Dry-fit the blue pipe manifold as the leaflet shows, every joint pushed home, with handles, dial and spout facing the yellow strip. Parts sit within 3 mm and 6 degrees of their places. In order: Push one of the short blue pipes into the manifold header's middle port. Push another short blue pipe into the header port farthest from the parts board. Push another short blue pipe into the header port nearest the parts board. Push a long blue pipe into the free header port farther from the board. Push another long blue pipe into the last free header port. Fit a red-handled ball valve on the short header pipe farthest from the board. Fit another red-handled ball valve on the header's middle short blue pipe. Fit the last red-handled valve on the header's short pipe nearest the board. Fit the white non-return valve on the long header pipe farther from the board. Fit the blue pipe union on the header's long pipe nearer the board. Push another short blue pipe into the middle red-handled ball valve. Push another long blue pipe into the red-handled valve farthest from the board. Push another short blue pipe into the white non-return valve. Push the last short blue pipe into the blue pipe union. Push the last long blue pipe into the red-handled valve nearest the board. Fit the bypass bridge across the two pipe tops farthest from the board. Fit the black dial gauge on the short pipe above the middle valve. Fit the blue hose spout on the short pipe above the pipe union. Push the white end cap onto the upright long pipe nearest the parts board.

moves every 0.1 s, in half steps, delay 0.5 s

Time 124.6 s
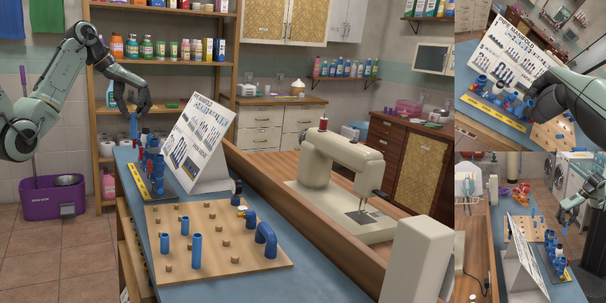C518 R428560519504600500592496538010t519540648i531568650m508571649r487552567e380560437

R498524581501498499500
R500538550
R501542523503498500500
R502528504
hold
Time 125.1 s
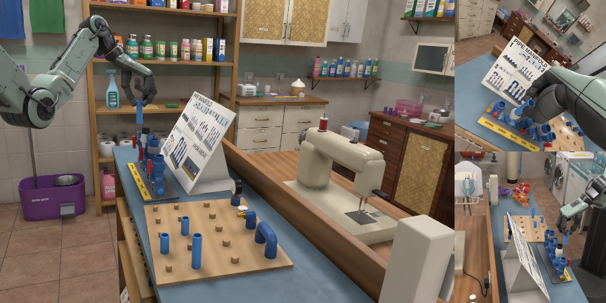C518 R426556548504600501592496540010t519540648i531568650m508571649r487552567e381546458

R501500499
hold
R500502500
hold
hold
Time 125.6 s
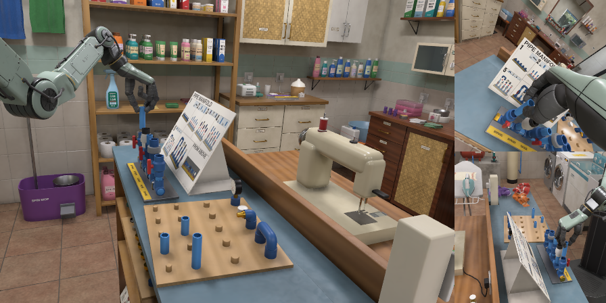C518 R426564557504600501591495541010t519540648i531568650m508571649r487552567e381542463

hold
R499508499503500503500
R497514500506500503500
R500516500504500501500
R500514500
R500516500
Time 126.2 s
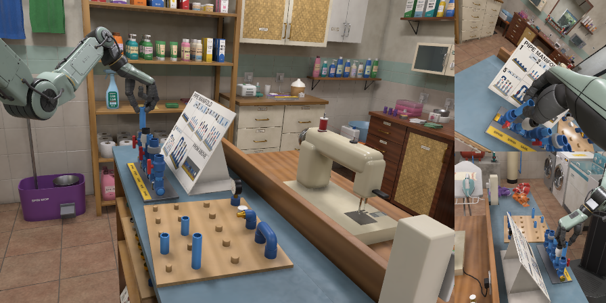C518 R426564557504600502591495541010t519540648i531568650m508571649r487552567e381542462

R500516500
R500518500
R499518499
R499516499
R500514500
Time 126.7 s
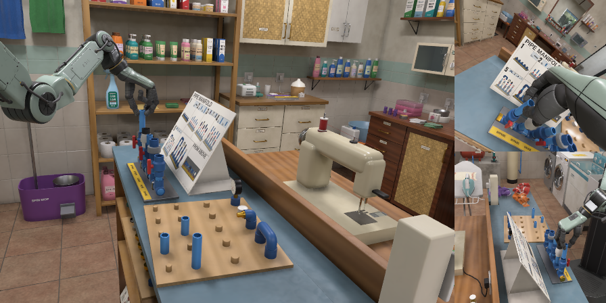C518 R426567557503600504591496541010t519540648i531568650m508571649r487552567e381544460

hold
hold
R500504500t502513496i499493497m499493497
R500500500t501504499i500498499m500498499
Rt500499500i500501500m500501500
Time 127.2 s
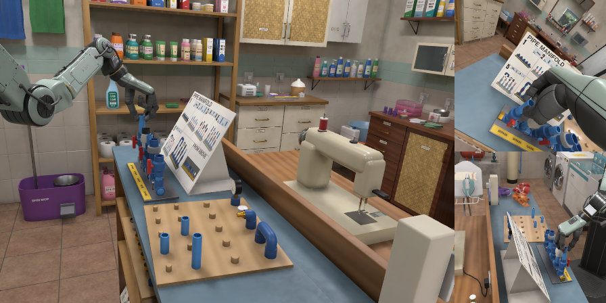C518 R426572557503600504591496541010t519540648i531568650m508571649r487552567e380545459

hold
Ri499501500m500501500
Rt500499500m500501500
Rt500497500i500503500m500503500
Rt500493500i500509500m500507500r500498504
Rt501490500i500514500m500511500r500497507
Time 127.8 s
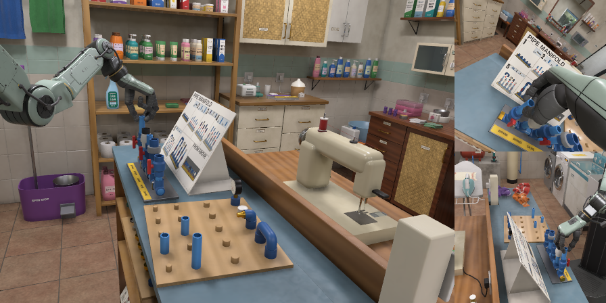C518 R426573557503600504591496541013t519538648i531569650m508572649r487552567e380545459

Rt501491500i500512500m500510500r500497508
Rt500495500m500505500r500499507
Rr500500505
hold
Rr500500502
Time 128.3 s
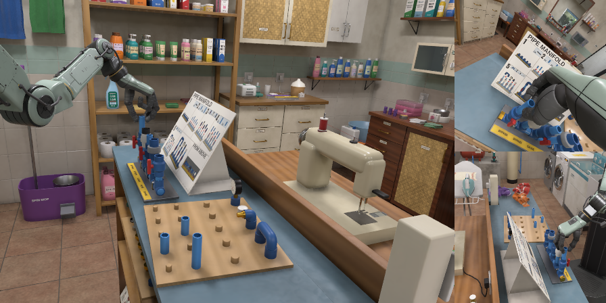C518 R426573557503600504591496541024t519533648i531576650m508578649r487550569e380545459

R500488500
R501472499
R505462491
R509462479
R521474454499502501500
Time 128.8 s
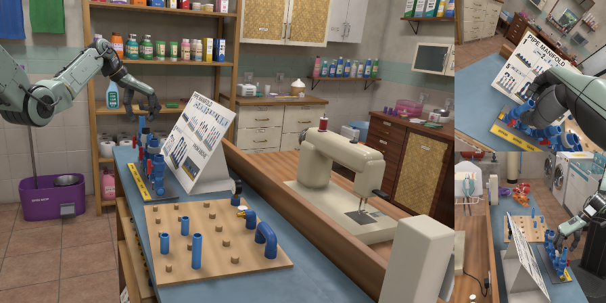C518 R426573557503600504591496541040t519527648i531585650m508585649r487549578e380545459

R535492428
R542508413500502500500
R543518405499504499500
R544522407
R543524408497504500500
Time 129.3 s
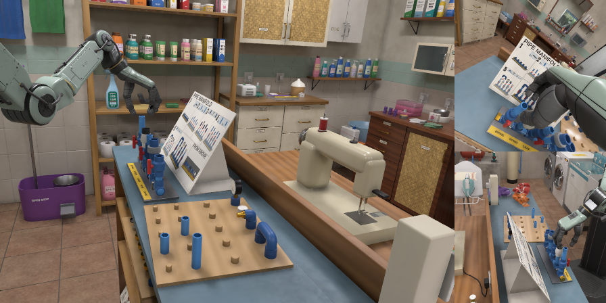C518 R427565554503600505591495541040t519526648i531585650m508585649r487549579e382546458

R543526408
R543524408
R543522408499504499500
R543524408
R543524408497504500500
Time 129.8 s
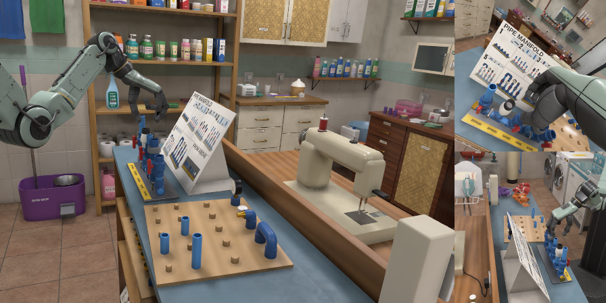C518 R439568529503600504592495538040t519527648i531585650m508585649r487549579e384557440

R543524408
R543524408
R543524408499504499500
R543522408
R543522408499504499500
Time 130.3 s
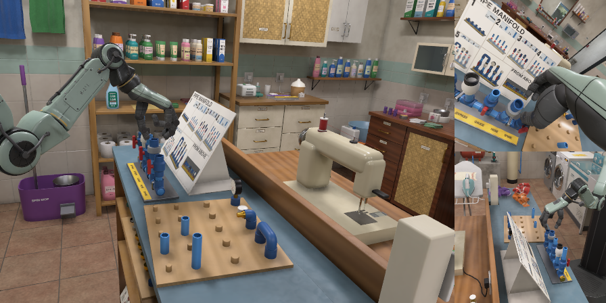C518 R450574506504600504593495536040t519527648i531585650m508585649r487549579e385564426

R543524408
R543524408499504499500
R543526408
R541528410
R539540418499504499500
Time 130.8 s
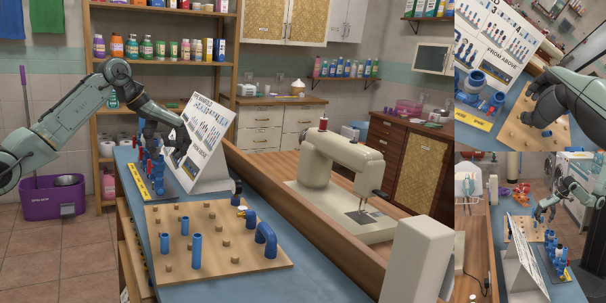C518 R462580480504600503594496534040t519527648i531585650m508585649r487549579e382568410

R533556427
R523558450
R511552477
R504532493
R500512500
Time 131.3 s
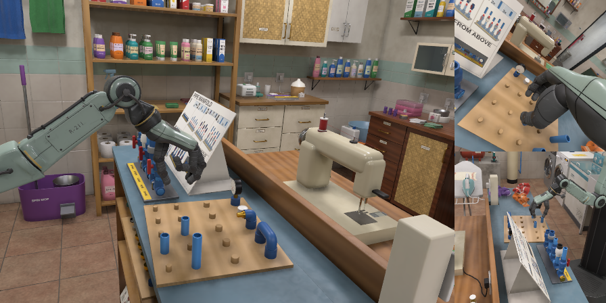C518 R475588452504600502595495531040t519527648i531585650m508585649r487549579e378571399

hold
hold
hold
hold
hold
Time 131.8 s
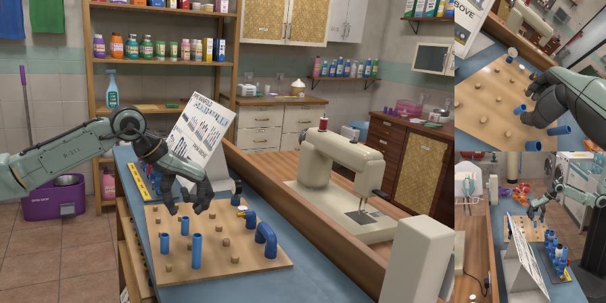C518 R479601443504600502595495530040t519527648i531585650m508585649r487549579e374571396

R500512500t500502500i500497500m500498500
R500526500499502501500t500505500i500495500m500496500
R500532500i500495500
R500530500t500504500i500495500m500496500
R500522500t500503500i500495500m500496500
R500512500t500503500i500495500m500496500
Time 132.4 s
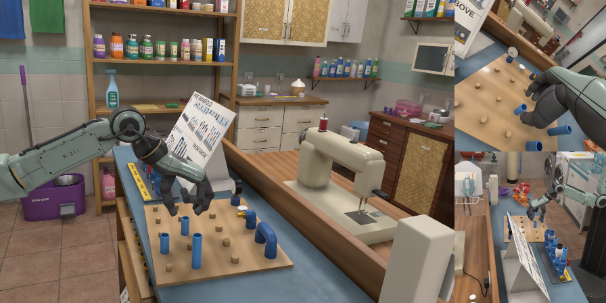C518 R479601443505600502595495530040t519527648i531585650m508585649r487549579e374571396

R500504500t500504500i500494500m500496500
Rt500504500i500494500m500496500
Rt500504500i500494500m500496500
Rt500504500i500494499m500496500
Rt500504500i500494499m500496500
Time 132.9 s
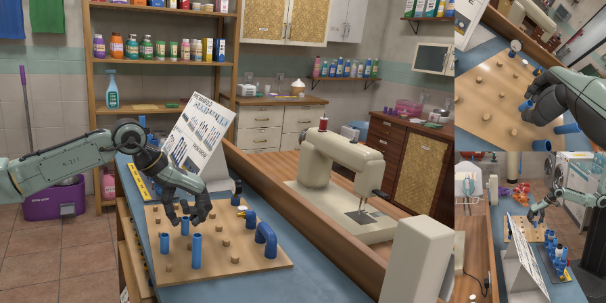C518 R479609443504600501596496529026t519533648i531577650m508579649r487549579e373571395

Rt500499500i500499500m500496501
Rm500496500
Rt501506499i499497499m500499499
R500498500t501513497i499494498m500498498r500500497
R500484500t502517496i499492498m500496498r500500496
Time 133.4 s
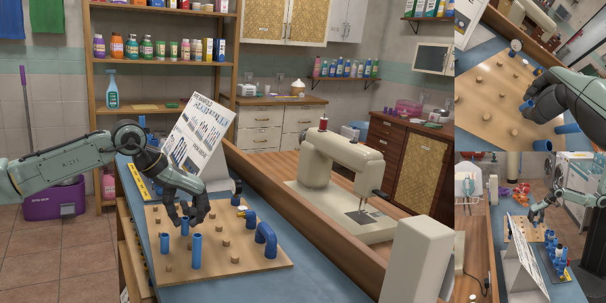C518 R479609443504600501596496529014t519537649i531569650m508572650r487549579e373571395

R500468500t501514496i498492497m500495497
R499458501i498492497m500494497r500500497
R495450509t502513496r500500497
R478440529500498500500r500500497
R463436550r500501497
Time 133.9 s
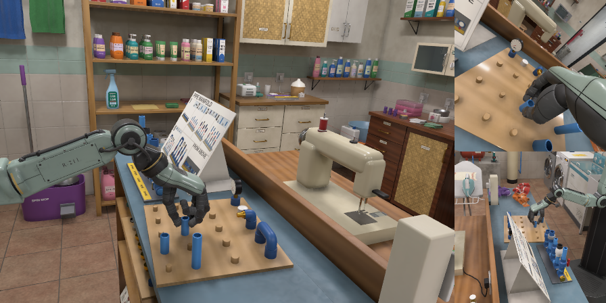C518 R479608443504600501596496529012t519539649i531568650m508571650r487549578e373571395

R452446565500498500500t503515496i498492497m499493497r500501497
R445458575499496501500t503517495i498491497m499492497r500501497
R441468579t503519494i498490496m499491496r500501497
R441472579501496501500
R441472579501496501500r500501498
